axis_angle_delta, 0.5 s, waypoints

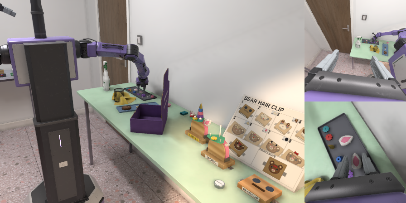R 270 -739 39, 52 -15 -84, -29 -96 0, 40. L 437 111 638, 17 -87 -47, -98 -12 -15, 94. Base. Camera -1505 166 647, 82 -47 -34, -49 -87 0

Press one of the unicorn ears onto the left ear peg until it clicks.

right position: 1.1 -0.3 1.6; rotation: 0.29 0.96 0.00 32.9
left position: 0.1 0.0 0.0; rotation: -0.11 0.98 -0.16 0.1
